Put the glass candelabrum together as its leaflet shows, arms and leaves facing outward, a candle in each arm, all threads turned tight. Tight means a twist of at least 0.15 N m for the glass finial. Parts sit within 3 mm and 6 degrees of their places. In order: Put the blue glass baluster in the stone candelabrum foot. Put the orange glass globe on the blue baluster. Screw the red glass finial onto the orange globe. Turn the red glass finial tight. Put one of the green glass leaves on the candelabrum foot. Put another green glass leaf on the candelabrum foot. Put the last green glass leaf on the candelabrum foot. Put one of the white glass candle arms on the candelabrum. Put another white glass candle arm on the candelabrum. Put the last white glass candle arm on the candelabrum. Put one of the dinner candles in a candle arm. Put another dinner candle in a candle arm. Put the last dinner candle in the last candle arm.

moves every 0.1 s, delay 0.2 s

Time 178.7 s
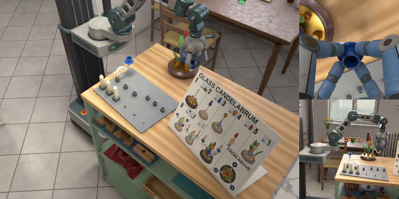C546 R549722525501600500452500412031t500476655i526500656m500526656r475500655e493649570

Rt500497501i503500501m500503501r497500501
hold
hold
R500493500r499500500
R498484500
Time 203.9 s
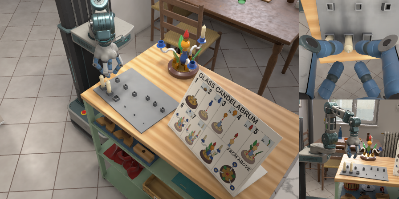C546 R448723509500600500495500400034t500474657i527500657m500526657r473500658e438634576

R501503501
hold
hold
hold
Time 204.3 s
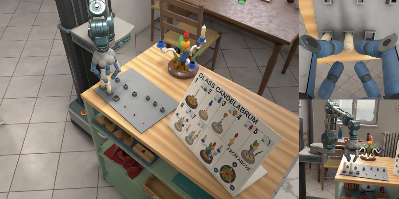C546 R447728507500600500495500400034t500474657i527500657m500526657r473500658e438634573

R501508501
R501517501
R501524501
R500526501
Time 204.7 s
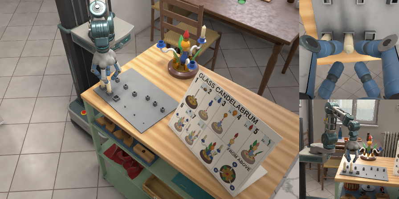C546 R447730508500600500495500400034t500474657i527500657m500526657r473500658e438634573

R500524500
R500519500
R500510500
hold
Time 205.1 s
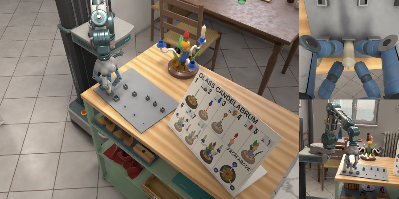C546 R447740508500600500495500400034t500474657i527500657m500526657r473500658e439635568

R500500500
Rt500505500i495500500m500495500r505500500
Ri490500500
Rt500505500r506500500
Rt500505500i496500500m500495500r506500500
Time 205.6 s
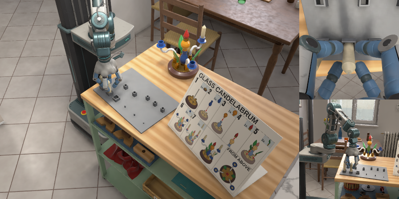C546 R447742508500600500495500400033t500474657i526500657m500526657r474500658e439635566

Rt500505500i497500500m500495500r505500500
Rt500501500i499500500m500499500r502500499
Rt500507496i487500494m500489494r512500493
Rt500514491i476500486m500479487r523500486
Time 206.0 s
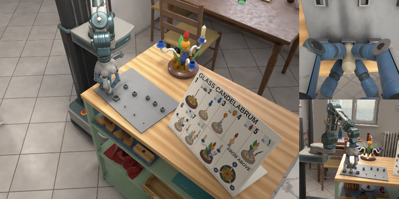C546 R447742508500600500495500400020t500481657i518500657m500520657r481500658e439635566

Rt500516490i473500483m500475484r526500484
Rt500518489i470500480m500472482r529500481
Rt500521487i465500474m500468477r534500475
Rt500522487i464500473m500466476r536500474
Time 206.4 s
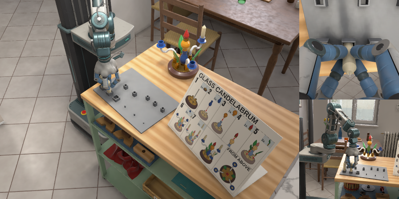C546 R447742508500600500495500400014t500483655i516500656m500517656r483500656e439635566

Rt500518490i469500479m500471481r531500480
hold
R500495500i469500478
R500487500
R502479501
R506473502
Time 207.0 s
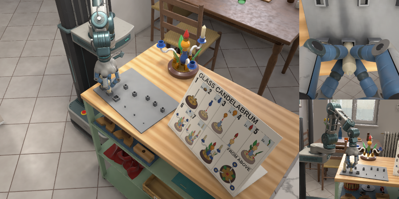C546 R447741508500600500495500400014t500484655i516500656m500516655r483500656e439635567

R516471503t500519488i466500476m500470479r533500477
R528472505t500522486i463500472m500466475r536500473
R540476507t500525484i460500467m500463471r540500469
R548479509i459500466m500462470r540500468
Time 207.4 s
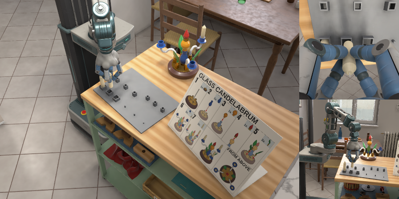C546 R452729509500600499494499400014t500484655i516500656m500516655r483500656e440634573

R552480509
R553481509501501500500
R553482509
R553483509
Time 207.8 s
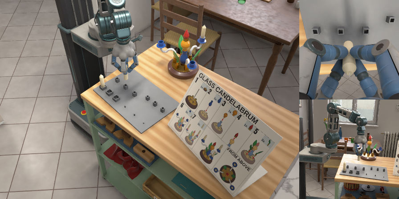C546 R472720512500600500494500400013t500484655i515500656m500516655r483500656e446634577

R554483508
R554483508
R554484508
R554485509
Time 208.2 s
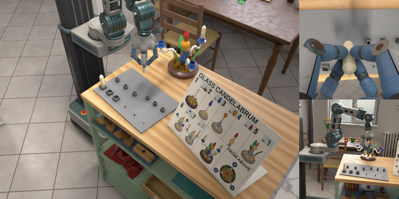C546 R497712516500600500493500400013t500484655i515500656m500516655r483500656e458635576

R555485508
R555485508
R555487508
R555488508
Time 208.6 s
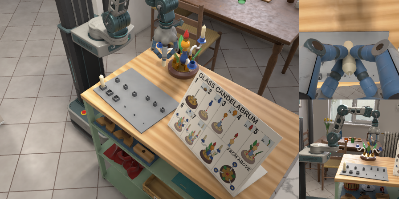C546 R521705520500600500493500400013t500484655i515500656m500516655r483500656e472638572

R553489507
R550492507499499500500
R539499505
R523506502500499499500
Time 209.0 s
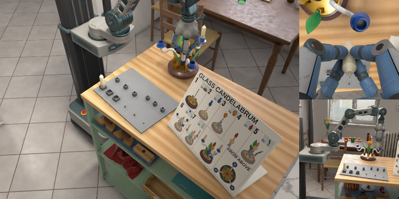C546 R543700523499600500494500400013t500484655i515500656m500516655r483500656e488647568

R509508500
R502504500
hold
Rt500524484i459500465
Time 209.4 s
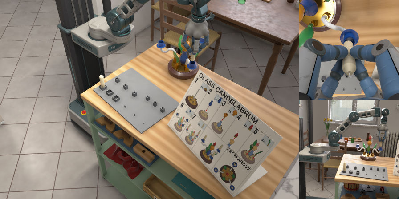C546 R550702524500600500495500400013t500484655i515500656m500516655r483500656e493650567

hold
R500501499
R500504498t500522486i461500468m500465473r538500471
R501507498t500517490i467500476m499471481r531500479
R501508499t500516492i468500478m499473483r529500481
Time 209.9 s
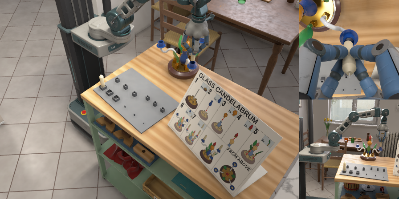C546 R550703524500600500495500400013t500484655i515500656m500516655r483500656e493650567

R500507500
R499506500t500516491e496498498
R499506500
R500507500
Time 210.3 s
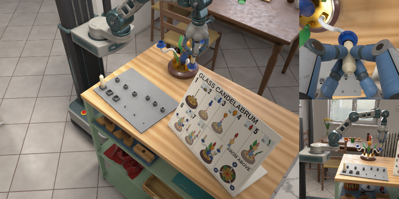C546 R550706524500600500495500400014t500484656i516500656m500516655r483500656e494650567

R500509502
R500510502
R499510501
R500507500
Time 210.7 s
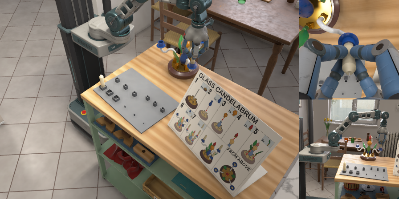C546 R550710524500600500495500400014t500484655i516500656m500516655r483500656e492650567

hold
Rt500519489i464499473m499469479r533499477
Rt500522487i461499469m499465475r537499473
Rt500524484i458499463m499462470r540499468
Rt500513493i476500485m500479488r523500487
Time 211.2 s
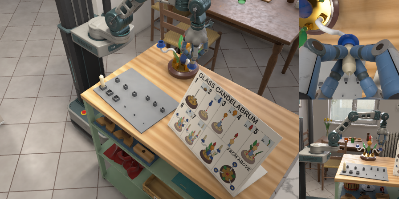C546 R550711524500600500495500400014t500484655i515500656m500516655r483500656e491649567

Rt500499500i501500500m500501500r499500500
Rt500497500i502500500m500502500r498500500
Rt500496500i504500500m500504500r496500500
Rt500493500i508500500m500506500r493500500
Rt500492502i510500501m500508501r492500501
Rt500494502i507500501r494500501
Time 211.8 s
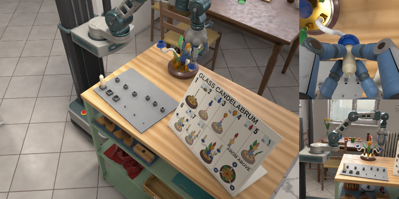C546 R550712524500600500495500400020t500480655i519500656m500520656r480500656e492649567

hold
hold
hold
R500491500
R500480500499500499500
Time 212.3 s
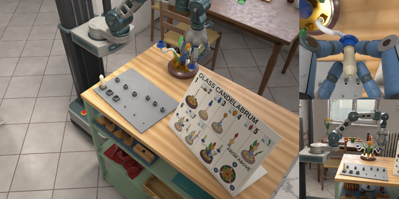C546 R550712524500600500495500400034t500474657i526500657m500527657r474500657e492649567

R499466500
R495456500499500498500
R482457500499499499500
R466466500
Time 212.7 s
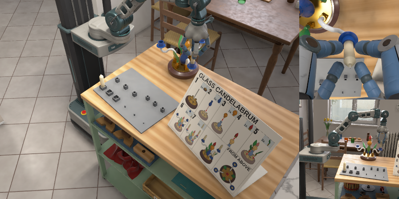C546 R549701524501600499495499400034t500474657i527500657m500527657r473500657e491649567

R452484500501499501500e466477513
R445500500502499502500
R443510500
R443514499501500502500
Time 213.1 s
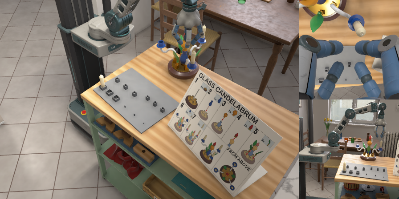C546 R534690524502600499496499400034t500474657i527500657m500527657r473500657e478640572

R443515499
R444516499
R444516498e470495518
R444517497
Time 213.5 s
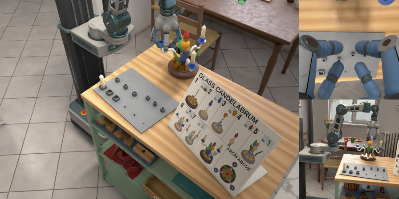C546 R513695524500600500497500400034t500474657i527500657m500527657r473500657e465636578

R445517497500501501500
R445517496
R444517496
R445518496
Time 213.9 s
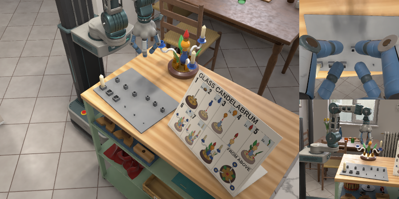C546 R490703523500600500496500400034t500474657i527500657m500527657r473500657e452634585

R445519495500501500500
R445519494
R446519494
R447519494
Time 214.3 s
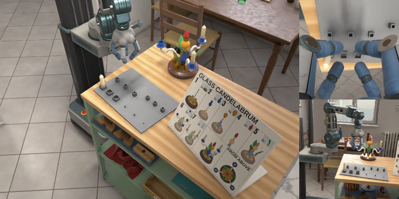C546 R466711521501600499495500400034t500474657i527500657m500527657r473500657e443634589

R452522494
R459525495
R476524497
R491519499
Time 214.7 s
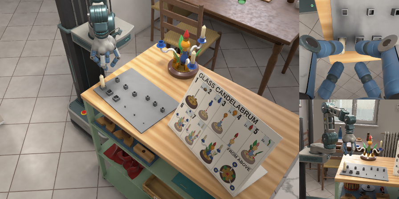C546 R444719518501600500495500400034t500474657i527500657m500527657r473500657e437635588

R500510500500500501500
R501503500
hold
hold
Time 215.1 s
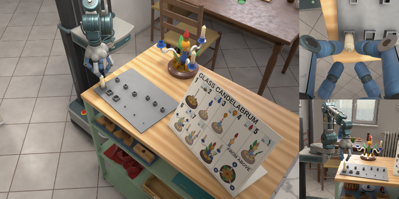C546 R437727518500600500495500400034t500474657i527500657m500527657r473500657e436634584

R501508500
R501517501
R500524501
R500527500
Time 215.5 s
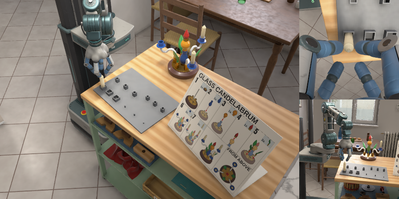C546 R438729518500600500495500400034t500474657i527500657m500527657r473500657e436634584

R500525500
R500519500
R500510501
hold
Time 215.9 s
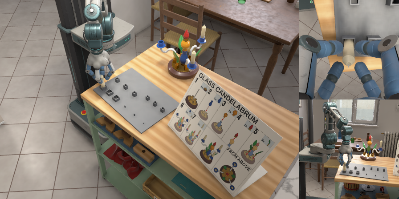C546 R438739518500600500495500400034t500474657i527500657m500527657r473500657e436634578

hold
Rt500504500i495500500m500496500r505500500
Ri491500500m500490500r510500500
Rt500505500i494500500r504500500
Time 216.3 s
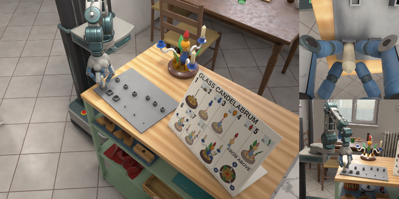C546 R438742518500600500495500400034t500474657i527500657m500527657r473500657e436634576

Rt500505500i496500500m500496500r505500500
Rt500505500i497500500m500497500r503500500
Rt500501500i499500500m500500501r501500500
Rt500508496i486500494m500486494r514500494
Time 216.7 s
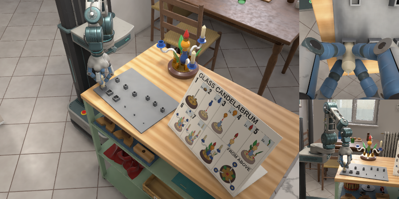C546 R438742518500600500495500400020t500480657i519500657m500519657r481500657e436634576

Rt500518489i471500482m500470482r529500482
Rt500525484i462500472m500462472r538500472
Rt500523486i465500474m500465474r535500474
Rt500522487i466500475
Rt500522486i464500473m500464473r536500473
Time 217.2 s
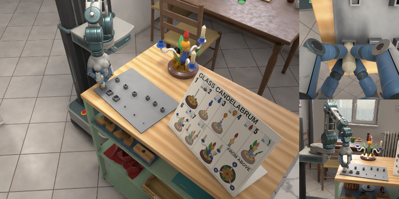C546 R438742518500600500495500400014t500483656i516500656m500516656r484500656e436634576

Rt500523485m500464472
Rr536500472
R500495500i463500472m500463471r537500472
R500488500t500524485i462500471m500462471r538500471
R502479501
R505472503i462500470m500462470r538500470
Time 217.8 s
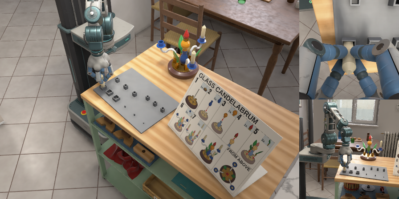C546 R438740518500600500495500400013t500483655i516500656m500515656r484500656e436634577

R512470508500501500500
R522472515
R533475521
R540477526
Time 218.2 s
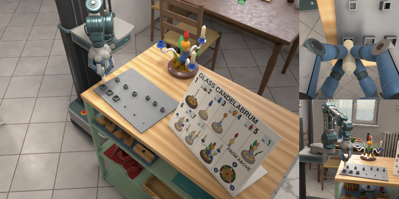C546 R441729520500600499494499400013t500483655i516500656m500515656r484500656e437634585

R543479528501501500500
R545480529
R545480529
R545480529
